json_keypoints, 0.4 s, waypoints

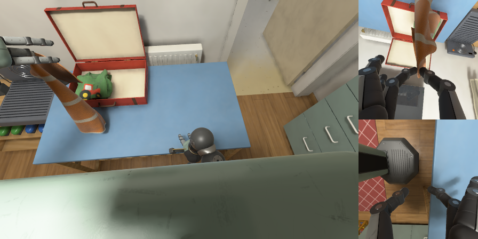R 272 -58 82, -2 14 -99, 100 8 0, 40, tips 0 -30 145, 23 103 129, 0 28 147, -23 103 129. L 513 408 472, 69 0 -72, -8 99 -7, 1, tips 0 11 145, 23 -78 145, 0 -8 147, -23 -78 145. Base. Head -5 64. Camera 114 -3 804, 44 -4 -90, -8 -100 0
{"right": {"points": [274.4, -74.5, 200.6, 242.6, -60.4, 81.9, 302.2, -55.5, 81.6], "thumb": [0.0, -29.5, 144.7], "index": [23.0, 102.7, 129.1], "middle": [0.0, 28.0, 146.6], "ring": [-23.0, 102.7, 129.2]}, "left": {"points": [429.9, 408.2, 557.9, 512.4, 418.8, 470.7, 514.1, 397.6, 472.3], "thumb": [0.0, 10.8, 145.3], "index": [23.0, -77.5, 145.0], "middle": [0.0, -8.3, 147.2], "ring": [-23.0, -77.6, 145.2]}, "base": [0.0, 0.0, 0.000], "head": [-0.083, 1.115]}

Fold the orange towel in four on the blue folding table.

{"right": {"points": [274.4, -74.7, 200.6, 242.8, -60.6, 81.9, 302.0, -55.6, 81.6], "thumb": [0.0, -29.3, 144.8], "index": [23.0, 101.9, 130.1], "middle": [0.0, 27.8, 146.6], "ring": [-23.0, 102.1, 129.3]}, "left": {"points": [430.0, 408.1, 558.0, 512.6, 418.0, 470.9, 514.1, 398.1, 472.4], "thumb": [0.0, -5.6, 137.9], "index": [23.0, -78.1, 145.3], "middle": [0.0, 16.7, 134.0], "ring": [-23.0, -77.6, 145.3]}, "base": [0.0, -0.1, 0.000]}
